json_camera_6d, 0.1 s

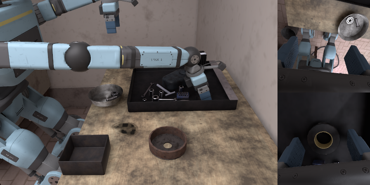R 262 0 913, 41 77 49, 7 51 -86, 86. L -110 -285 963, 7 86 51, -6 52 -85, 94. Camera 519, -7 -86 -51
{"right": {"position": [0.262, 0.000, 0.913], "rotation": [0.912, -0.381, -0.153, 0.068, 0.507, -0.859], "gripper": 0.086}, "left": {"position": [-0.110, -0.285, 0.963], "rotation": [0.996, -0.029, -0.086, -0.059, 0.516, -0.855], "gripper": 0.094}}

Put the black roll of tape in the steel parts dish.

{"right": {"position": [0.263, 0.007, 0.917], "rotation": [0.912, -0.381, -0.154, 0.067, 0.507, -0.859], "gripper": 0.086}, "left": {"position": [-0.110, -0.285, 0.963], "rotation": [0.996, -0.029, -0.086, -0.059, 0.516, -0.855], "gripper": 0.094}}
